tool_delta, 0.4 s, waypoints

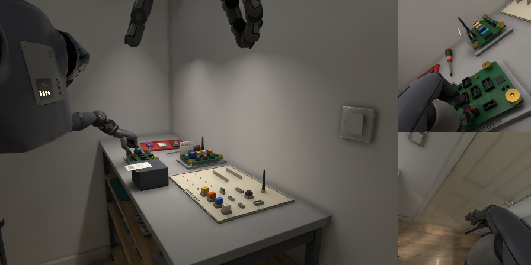R -10 -39 302, 0 100 0, 100 0 6, 96, tips 15 -12 123, 21 106 124, 4 106 125, -13 107 122, -28 104 102. L -307 364 1197, 14 99 9, -85 17 -50, 0, tips 15 -41 123, 17 -54 125, 6 -45 63, -11 -43 56, -22 -42 51. Base. Camera 414, 0 21 98, 100 0 0

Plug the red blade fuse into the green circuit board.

R502500500500500500500 L500506512502501500501t506464479i508537475m500500500r500500500l500500500 B500500500
